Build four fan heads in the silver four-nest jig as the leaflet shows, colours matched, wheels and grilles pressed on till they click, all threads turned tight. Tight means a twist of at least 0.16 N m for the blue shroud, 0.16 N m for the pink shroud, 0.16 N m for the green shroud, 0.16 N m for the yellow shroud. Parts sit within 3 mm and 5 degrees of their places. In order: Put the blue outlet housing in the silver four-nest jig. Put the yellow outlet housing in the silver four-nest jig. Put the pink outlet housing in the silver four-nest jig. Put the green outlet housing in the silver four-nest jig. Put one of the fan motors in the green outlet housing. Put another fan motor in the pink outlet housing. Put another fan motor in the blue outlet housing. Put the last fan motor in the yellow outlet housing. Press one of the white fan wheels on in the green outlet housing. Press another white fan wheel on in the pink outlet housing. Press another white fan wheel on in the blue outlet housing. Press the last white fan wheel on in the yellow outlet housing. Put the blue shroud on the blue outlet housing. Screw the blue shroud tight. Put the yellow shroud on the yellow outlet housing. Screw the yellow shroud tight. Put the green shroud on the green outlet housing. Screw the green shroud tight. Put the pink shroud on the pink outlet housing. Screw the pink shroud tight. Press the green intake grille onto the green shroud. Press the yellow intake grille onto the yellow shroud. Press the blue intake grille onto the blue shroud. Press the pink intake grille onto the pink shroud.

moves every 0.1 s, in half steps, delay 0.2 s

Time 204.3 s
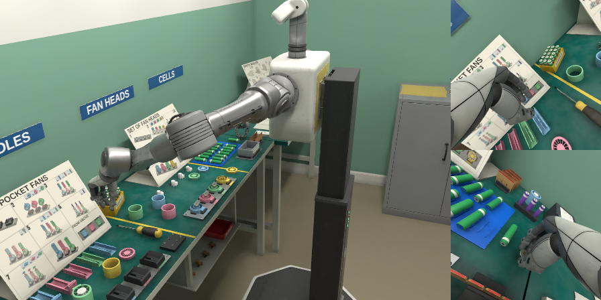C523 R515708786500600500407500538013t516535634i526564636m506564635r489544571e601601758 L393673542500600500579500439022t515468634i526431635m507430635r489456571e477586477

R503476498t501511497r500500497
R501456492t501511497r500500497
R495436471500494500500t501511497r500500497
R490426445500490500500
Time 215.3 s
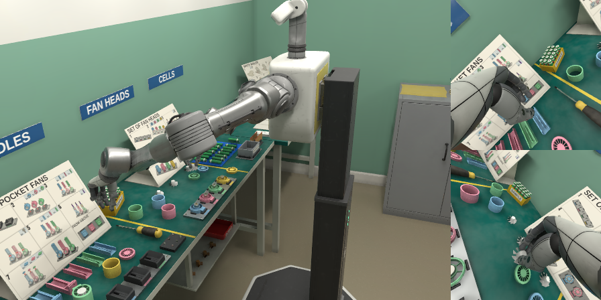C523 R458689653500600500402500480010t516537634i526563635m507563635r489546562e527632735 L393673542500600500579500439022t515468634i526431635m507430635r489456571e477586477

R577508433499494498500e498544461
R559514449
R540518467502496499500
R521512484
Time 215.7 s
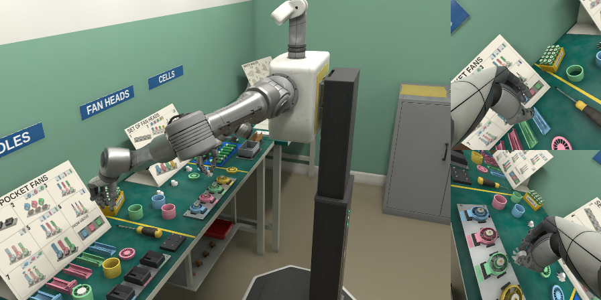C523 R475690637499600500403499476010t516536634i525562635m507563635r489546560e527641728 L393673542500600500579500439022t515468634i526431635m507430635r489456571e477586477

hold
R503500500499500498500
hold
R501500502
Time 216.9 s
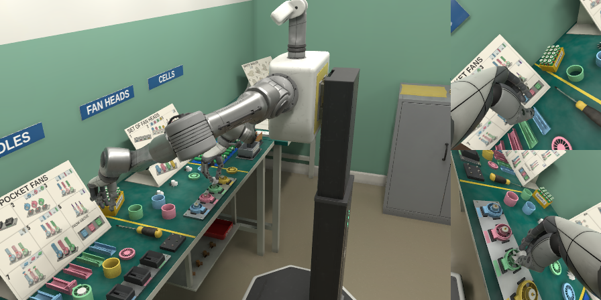C523 R479696633504600502403505474010t516536634i525563635m507563635r489546560e527646724 L393673542500600500579500439022t515468634i526431635m507430635r489456571e477586477

R501510502t500509498
R503510500t500508497
R504514502t500509497
R504518502t500509497
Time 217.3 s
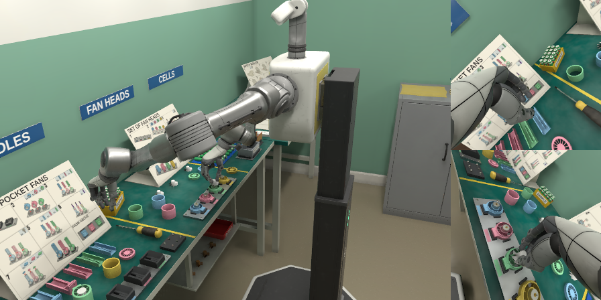C523 R479698633504600502403504474010t516536635i526562635m507562635r489546560e528646724 L393673542500600500579500439022t515468634i526431635m507430635r489456571e477586477

R504520502t500509498i499499500e499500498
R504520502t501509498i499498500e499500498
hold
hold
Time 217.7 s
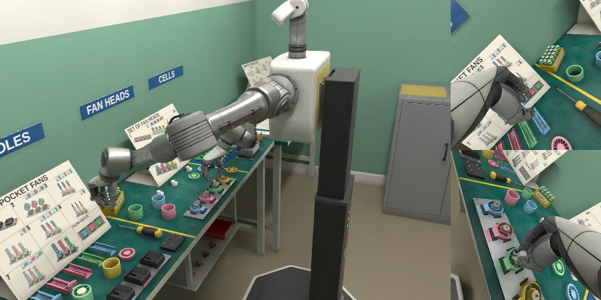C523 R479699632503600501403503474010t516535634i526561635m507562635r489546560e528646724 L393673542500600500579500439022t515468634i526431635m507430635r489456571e477586477

R504516505t500505499i500499500m500498500
R504510505t500501500i500501500m500501500
R505504504t500499500
R505502504m500501500
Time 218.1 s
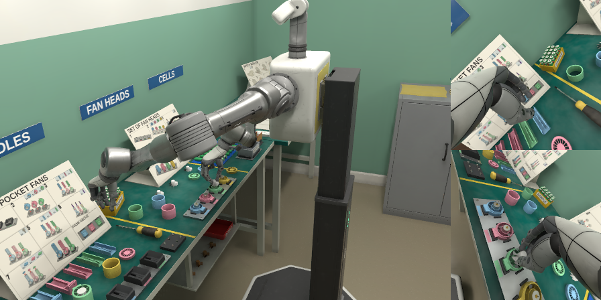C523 R479699632504600501403504474010t516535634i525561635m507561635r489546560e528646724 L393673542500600500579500439022t515468634i526431635m507430635r489456571e477586477

R505500504t500499500i500502500m500501500
Rt500499500m500502500
R504500502t499496500i500505501m500504500
R501496502t500497500i500505501m500504500
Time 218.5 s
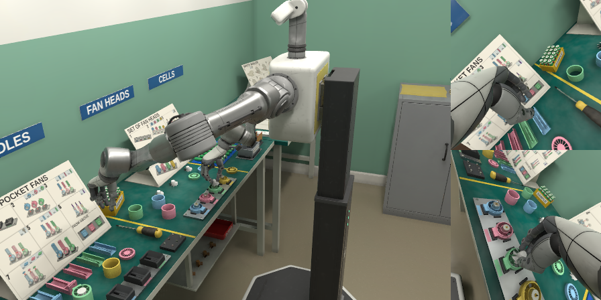C523 R479698633504600502403504474013t516533634i526562634m507563635r489546560e528646724 L393673542500600500579500439022t515468634i526431635m507430635r489456571e477586477

R501482502t500499500i500505501m500504500
R495466504i500503500m500501500r500500501
R471462515m500502500r500498505
R444470528498498501500i500501500r500497507e475456520
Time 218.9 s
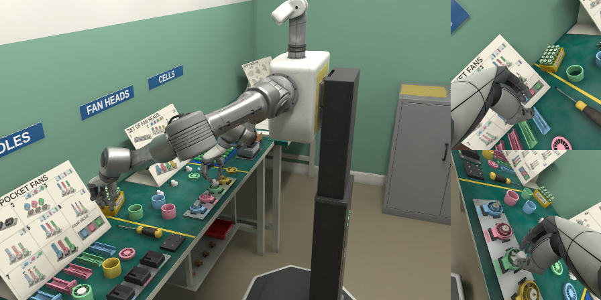C523 R479696633504600502403504474021t515531634i526568635m507568635r489546560e527645724 L393673542500600500579500439022t515468634i526431635m507430635r489456571e477586477

R427480536r500498507e474452522
R418488541500498503500m500501501r500499505e479456519
R415492543500498503500i500501500r500500503e483462513
R415496543498498504500r500500502e483466511
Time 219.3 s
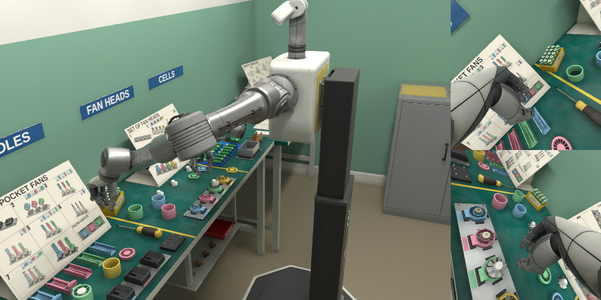C523 R463690640504600501404504473022t515531634i525569635m507570635r489544569e521635729 L393673542500600500579500439022t515468634i526431635m507430635r489456571e477586477

R416500542498498504500e482470506
R416504542498498504500r500500501e480474500
R418510541498498504500
R425518537498498504500
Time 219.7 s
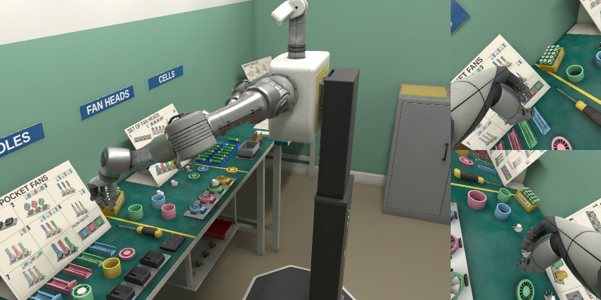C523 R446690648502600501404502471023t515531634i526570635m507570636r489543571e518629730 L393673542500600500579500439022t515468634i526431635m507430635r489456571e477586477

R446526529
R471530518
R490522507500500503500
R500508503
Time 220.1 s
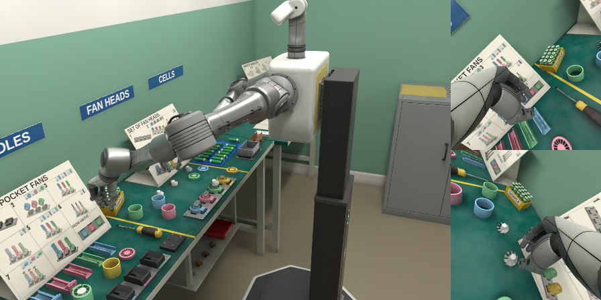C523 R432695655501600500405501470023t515531634i526570635m507570636r489544571e515627728 L393673542500600500579500439022t515468634i526431635m507430635r489456571e477586477

hold
R503498500
R503500500t500502500i500499500m500498500
R504512495i500500501
R505526491t501507499i500498500m500497499r500500499
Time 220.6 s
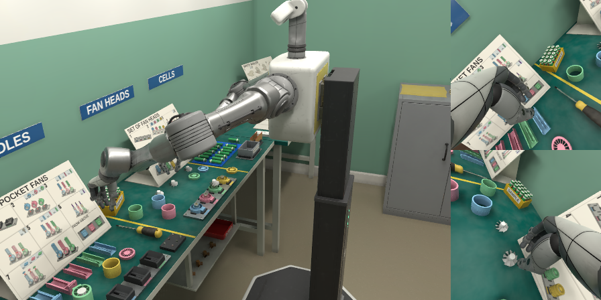C523 R431697656500600500405500470023t515531634i526570635m507570636r489544571e515629727 L393673542500600500579500439022t515468634i526431635m507430635r489456571e477586477

R505534491t500501500m500499500r500500501
R505536494r500500501
R505534496t500498500i500499500
R504528499e499512488
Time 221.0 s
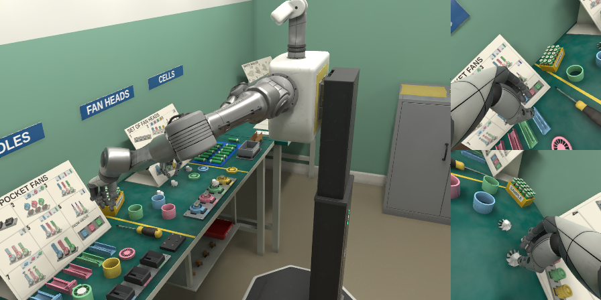C523 R431703654501600500405500470016t516535634i525568635m507567635r489543571e516634724 L393673542500600500579500439022t515468634i526431635m507430635r489456571e477586477

R504516499
hold
hold
Rt500501500i500499500m500498500
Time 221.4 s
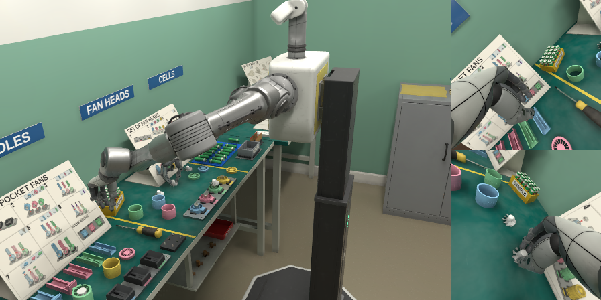C523 R431708653500600500405500470017t516534634i525567635m507567635r489544572e516635723 L393673542500600500579500439022t515468634i526431635m507430635r489456571e477586477

Rt501504500i500495500m500495500
Rm500495500
Rt501504500i500495500m500499500
Rt500501499i500499499m500499499r500500499
Rt500506498i499498499m500497498r500500498
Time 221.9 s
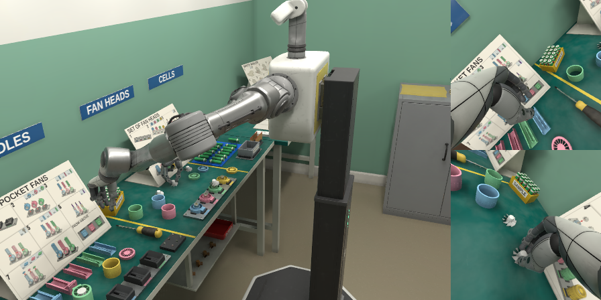C523 R431708653500600500405500470012t516536634i526563636m507564636r489544572e516635723 L393673542500600500579500439022t515468634i526431635m507430635r489456571e477586477

R501496502t501509498i499496499m500495498r500500497
R503478500t500507498i499497499m500496499r500500497
R505458496t500506498i499496499r500500497
R516438485500498500500t500506498r500500497
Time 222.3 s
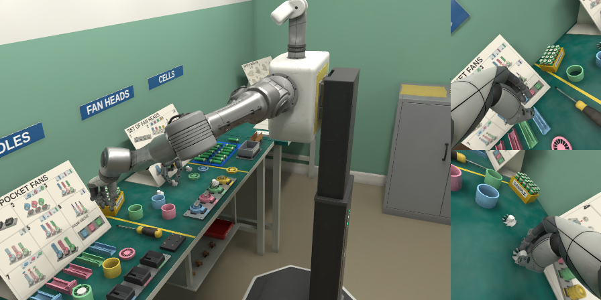C523 R432708653500600500405500470011t516537634i526563636m507564635r489544569e516635723 L393673542500600500579500439022t515468634i526431635m507430635r489456571e477586477

R534428472t500507498r500500497
R553438451500498500500t500508498r500500497
R570456434t500508498r500501497e490500490
R580474423502496499500t500508498r500501497
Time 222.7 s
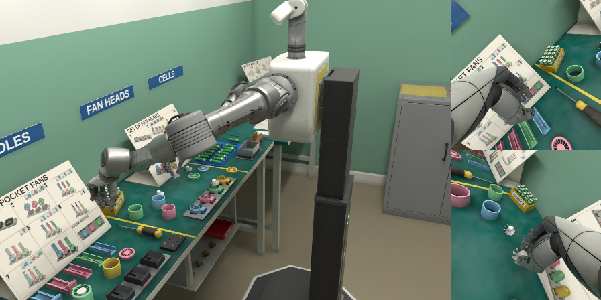C523 R436695649500600500405500469011t516536634i525563636m507563635r489544565e515631726 L393673542500600500579500439022t515468634i526431635m507430635r489456571e477586477

R582484419t500508498m500496498r500501497
R582494419
R580498421500498500500e491536456
R578502425500496500500t500508498r500502499
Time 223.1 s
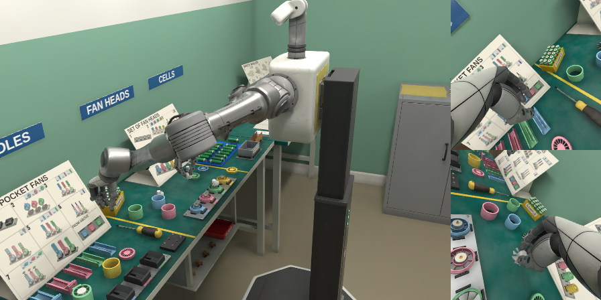C523 R453689632500600500405500468010t516537634i525563636m507563635r489545562e514634723 L393673542500600500579500439022t515468634i526431635m507430635r489456571e477586477

R573506431t500508498
R555514447499498498500t500508498
R537518466t500508498
R521512484t500508498
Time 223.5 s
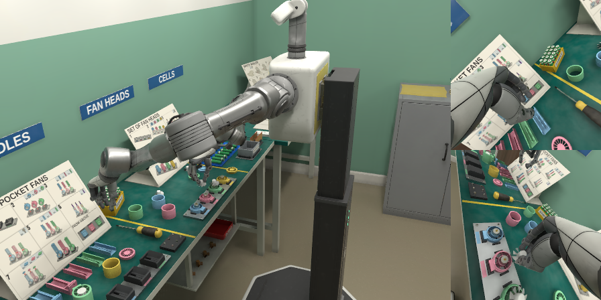C523 R468691616499600500406499466010t516537634i525563636m507563635r489547560e514643713 L393673542500600500579500439022t515468634i526431635m507430635r489456571e477586477

Rt500508498
R503500500t500508498
Rt500508498
Rt500508498
R500502503498500494500t500508498e492490503
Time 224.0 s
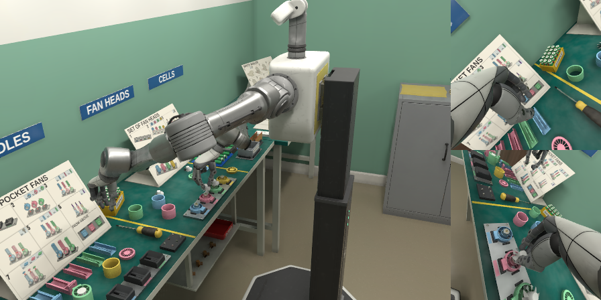C523 R472693613500600500406500466010t516537634i525563636m507563635r489547560e515647709 L393673542500600500579500439022t515468634i526431635m507430635r489456571e477586477

R496508505497500490500t500508498
R496510505t500508498
R500510503t500508498
R503510500t500508497
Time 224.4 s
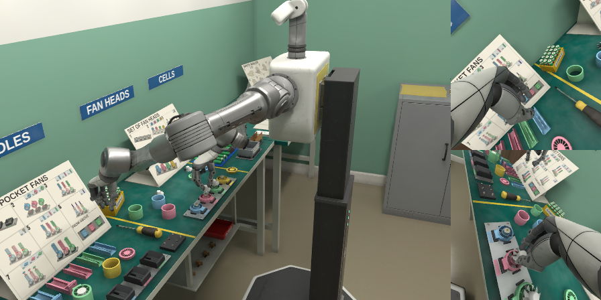C523 R471694613505600498406504466010t516537634i525563636m507563635r489547560e514646709 L393673542500600500579500439022t515468634i526431635m507430635r489456571e477586477

R503510500t500508497
R503510500t500508497
R503512500t500508498m499497499
R503510500t500508498
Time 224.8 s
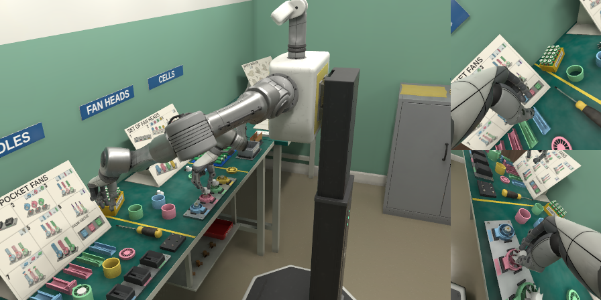C523 R471697613505600498406504466010t516537634i525563636m507563635r489547560e515647709 L393673542500600500579500439022t515468634i526431635m507430635r489456571e477586477

R504510502t500508498m500497499
R504514502t500508497
R502516503t500508498i500497499
R502520503t500508498
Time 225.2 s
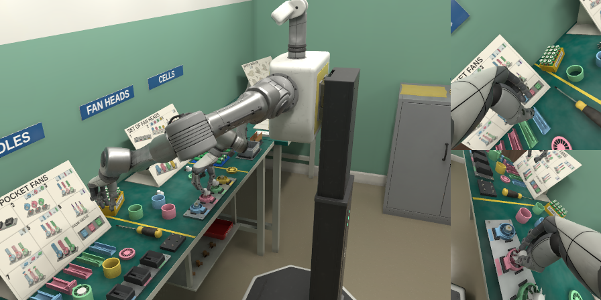C523 R471698613504600498406503466010t516536634i525563635m507563635r489547560e516648709 L393673542500600500579500439022t515468634i526431635m507430635r489456571e477586477

R504520502
R505520504
hold
hold
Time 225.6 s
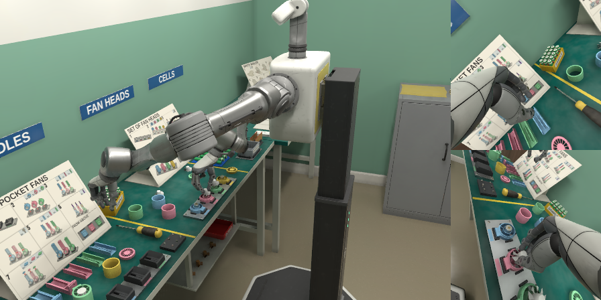C523 R471699613504600498406503466010t516536634i525562635m507562634r489547560e516648709 L393673542500600500579500439022t515468634i526431635m507430635r489456571e477586477

R505514504t500504499i500499500
R505508504t500501500i500501500m500499500
R504504505t500499500m500501500
R504500502i500501500
R504500502t500499500i500502500m500502500
Rt500499500i500502500m500502500
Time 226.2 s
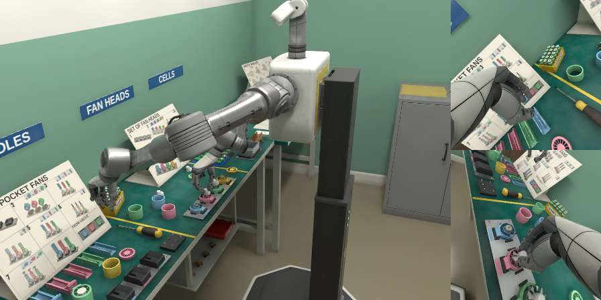C523 R471698613504600498406503466012t516535634i525562635m507563634r489547560e516648709 L393673542500600500579500439022t515468634i526431635m507430635r489456571e477586477

R504498502t499496499i500505500m500504500
R502494503t500497500i500505501m500504501
R500478503m500504500e485482504
R489460506500498500500t500501500i500502500m500502500r500499503
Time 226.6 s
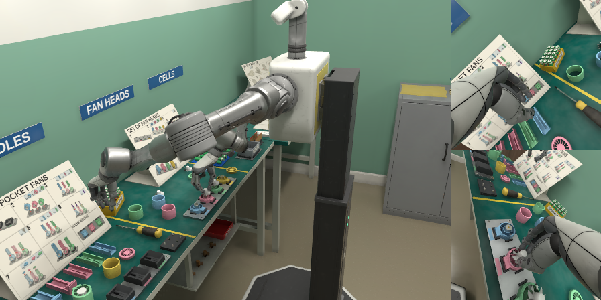C523 R471698613505600498406504466018t516532634i525566635m507566634r489547560e516648709 L393673542500600500579500439022t515468634i526431635m507430635r489456571e477586477

R455460517500496500500t500501500i500501500m500501500r500499505
R419468529500494503500r500499506
R398480538501492504500r500499506e467444516
R387488544501492504500r500499505e466444511
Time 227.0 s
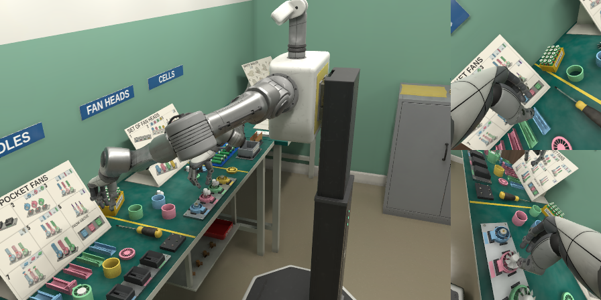C523 R464691616504600499407504464021t515532634i525569635m507569635r489546564e510640712 L393673542500600500579500439022t515468634i526431635m507430635r489456571e477586477

R383494545500492503500r500498504e468452504
R385500543500492503500m500501500e470460493
R388508541499494506500e471466485
R396518539499494506500
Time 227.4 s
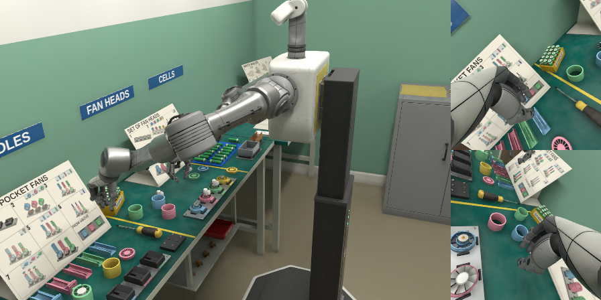C523 R442690624503600500409503459021t515532634i525569635m507569635r489544570e505631713 L393673542500600500579500439022t515468634i526431635m507430635r489456571e477586477

R425530530501496504500
R458536517501498504500
R483524508
hold
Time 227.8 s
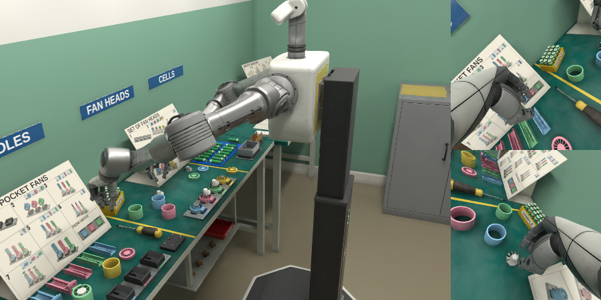C523 R419695632501600500411501454022t515532634i525569635m507570635r489543571e499626708 L393673542500600500579500439022t515468634i526431635m507430635r489456571e477586477

hold
hold
R505514496t500501500i500498500m500499500
R508530491i500499500m500501500
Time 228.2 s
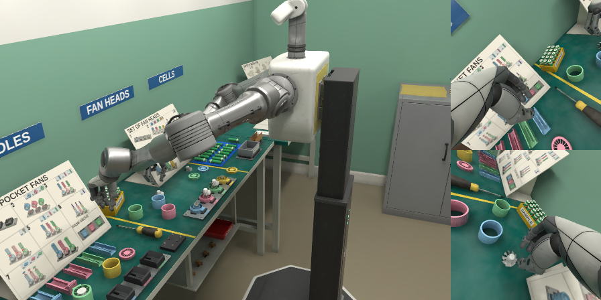C523 R417697632500600500411500454022t515532634i525569635m507570635r489543571e499627708 L393673542500600500579500439022t515468634i526431635m507430635r489456571e477586477

R510536490t500505499i500498499m500498500r500500499
R508536494t500501500i500499500m500500501r500500501
R506534498m500501500
R504528499t500503500i500498500m500499500r500500499
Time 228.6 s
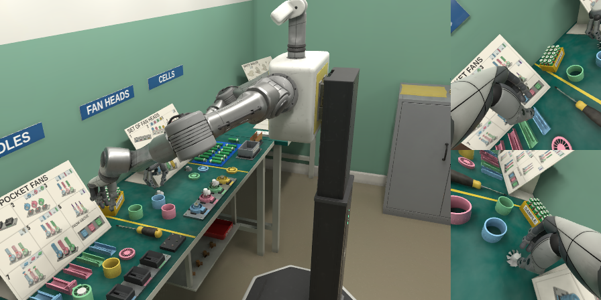C523 R418702631500600500411500454019t516534634i525568635m507570635r489543571e500631706 L393673542500600500579500439022t515468634i526431635m507430635r489456571e477586477

R504516499t500499500i500499500r500500499
Rt500501500i500499500
Rt500498500i500501500m500499500r500500501
Rt500498501m500499500
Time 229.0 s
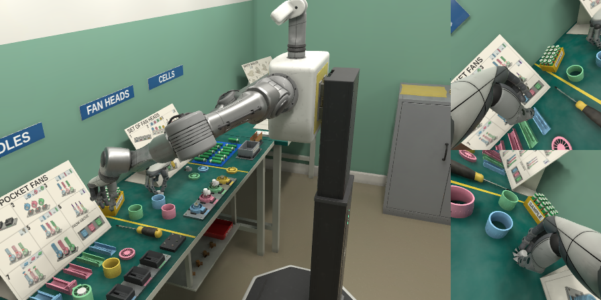C523 R419709630500600500411500454016t516535634i525566635m507569635r489543570e501635703 L393673542500600500579500439022t515468634i526431635m507430635r489456571e477586477

Rt500499501i500499500
Rt500503500i500496500m500496500
Rt501504500m500496500
Rt501504500i500495500m500495500
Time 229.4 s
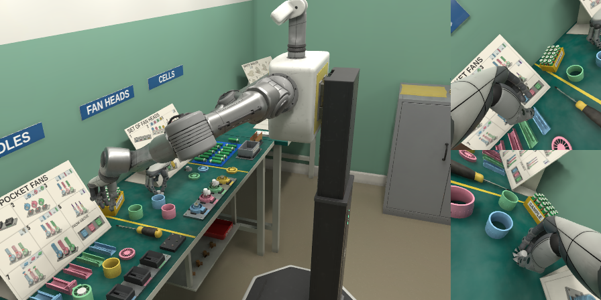C523 R419708630500600500411500454015t516535634i525566635m507567635r489543571e501635703 L393673542500600500579500439022t515468634i526431635m507430635r489456571e477586477

Rt500501500i500499500m500499500
Rt500504499i499498499m500498499r500500499
Rt501509497i499496498m500496498r500500497
Rt501509497
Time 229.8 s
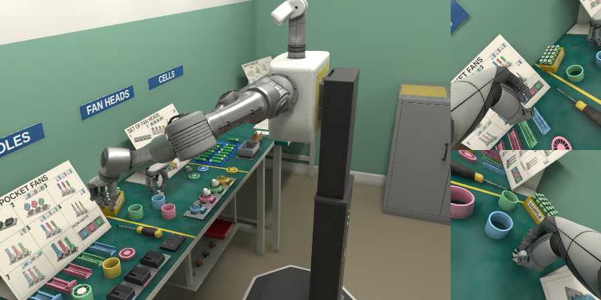C523 R419708630500600500411500454012t516536635i526564636m507565636r489543571e501635703 L393673542500600500579500439022t515468634i526431635m507430635r489456571e477586477

R504498502t501509498i499495499m500495498r500500497
R504480502500498500500t501508498r500500497
R508458497t500508498r500500497e490474513
R526440485498498501500e490470520
R551434471500496500500t501509497r500501497
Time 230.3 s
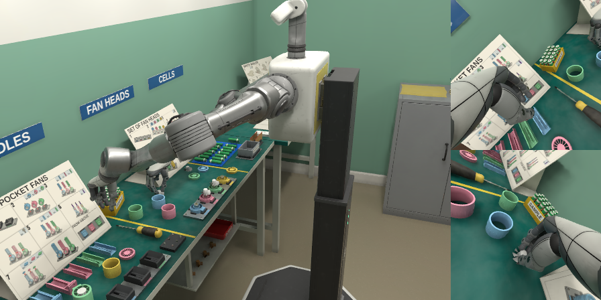C523 R419707630500600500411500454010t516537634i525563636m507565635r489543567e501634704 L393673542500600500579500439022t515468634i526431635m507430635r489456571e477586477

R571442458500496500500
R586456444499494498500t500509497r500501497
R591470438499494498500t500508497r500501497
R593480434502494499500t500508497e501516482
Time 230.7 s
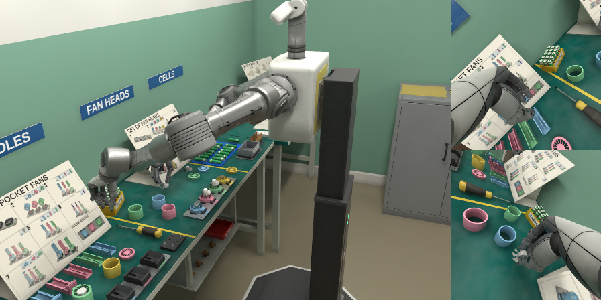C523 R428694624499600500412499452010t516537634i525563636m507564635r489544564e501630709 L393673542500600500579500439022t515468634i526431635m507430635r489456571e477586477

R593488431502494499500t500508497r500501499e498518471
R591492428t500509498r500502499e498526464
R583496428499496498500e497530457
R573502431499494498500t500509498
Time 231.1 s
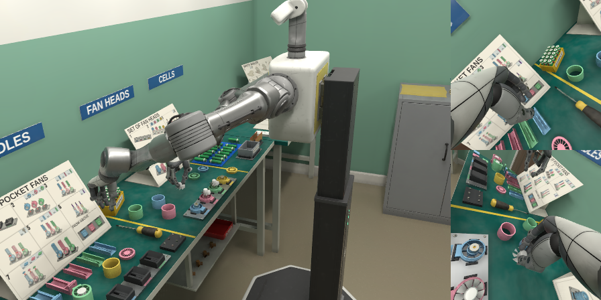C523 R448690610499600500415500448011t516537634i525563636m507564635r489545561e502634706 L393673542500600500579500439022t515468634i526431635m507430635r489456571e477586477

R549512445t500509498
R525522463502498499500t500509497
R509516483t500509497
R504504495500498500500t500509497
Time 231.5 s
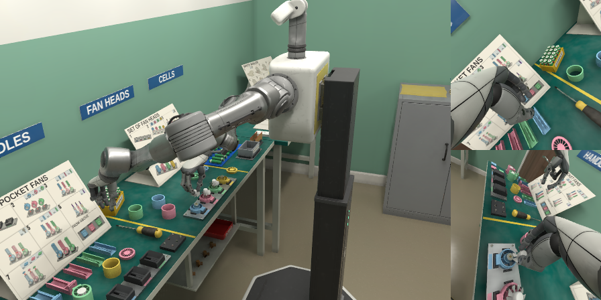C523 R462691595500600500416500446010t516537634i525563636m507564635r489547560e503641697 L393673542500600500579500439022t515468634i526431635m507430635r489456571e477586477

Rt500509498
R502498503t500509498
Rt500509498
Rt500509497
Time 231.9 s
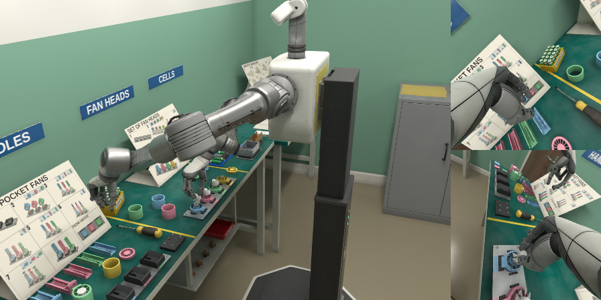C523 R463693593500600500417500445010t516537634i525563636m507564635r489547560e503642694 L393673542500600500579500439022t515468634i526431635m507430635r489456571e477586477

R501504502499500498500t500509497
R500512503496500495500t500509497
R500516503496500495500t500509497
R500516503t500509497
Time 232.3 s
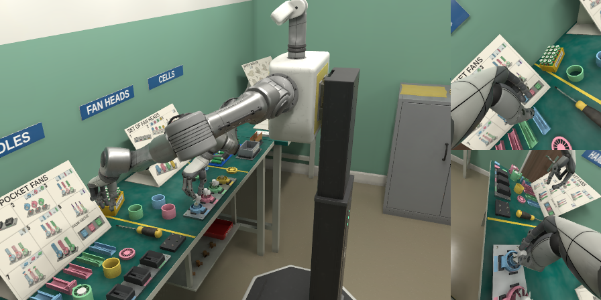C523 R463693593501600500417501445010t516537634i525563636m507564635r489547560e503642695 L393673542500600500579500439022t515468634i526431635m507430635r489456571e477586477

R501512502t500509497
R503510500t500508498
R503510500t500508498
R503510500t500509498i500496499
